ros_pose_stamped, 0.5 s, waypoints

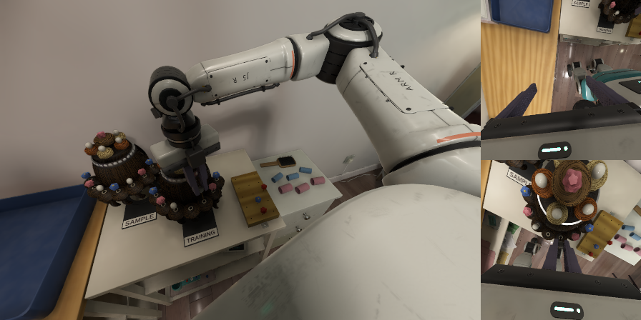R 413 -100 235, 0 0 -100, 8 -100 0, 14. L 208 309 512, 0 0 -100, 0 -100 0, 128. Base. Head -34 45. Camera 137 -45 600, 59 -39 -71, -56 -83 0
right_pose: {position: {x: 0.4133, y: -0.0995, z: 0.2353}, orientation: {x: -0.999, y: -0.041, z: 0.002, w: 0.001}}
right_gripper: {position: 0.0144}
left_pose: {position: {x: 0.2076, y: 0.3091, z: 0.5115}, orientation: {x: 1.000, y: -0.001, z: 0.000, w: 0.001}}
left_gripper: {position: 0.1280}
base: {forward: 0.0000, left: 0.0000, turn_left: 0.000}
head: {pan: -0.593, tilt: 0.787}

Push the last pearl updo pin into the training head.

right_pose: {position: {x: 0.4130, y: -0.1004, z: 0.2074}, orientation: {x: -0.999, y: -0.044, z: 0.001, w: 0.002}}
right_gripper: {position: 0.0001}
left_pose: {position: {x: 0.2076, y: 0.3090, z: 0.5115}, orientation: {x: 1.000, y: -0.001, z: 0.000, w: 0.000}}
